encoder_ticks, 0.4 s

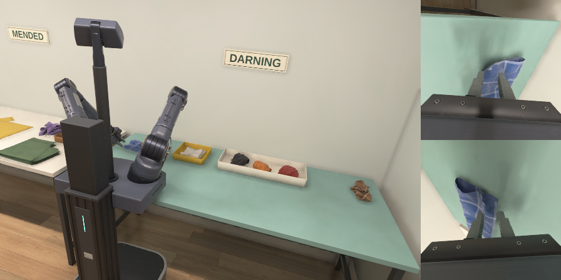R joints -14 59 5 112 11 -24 77, 494 42 52, 51 43 -75, -82 -5 -58, 29. L joints 44 45 23 110 9 -3 38, 522 290 48, 55 -26 -79, 82 1 57, 28. Torso joints 558. Base. Camera -972 -731 861, 89 23 -40, 28 -96 8
1888,2721,2110,3327,2176,1777,2930,29,2545,2562,2306,3296,2156,2011,2483,28,558,0,0,2048

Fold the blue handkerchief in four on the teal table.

1725,2658,1960,3282,2285,2016,2885,29,2385,2486,2126,3249,2176,2193,2528,28,558,0,0,2048
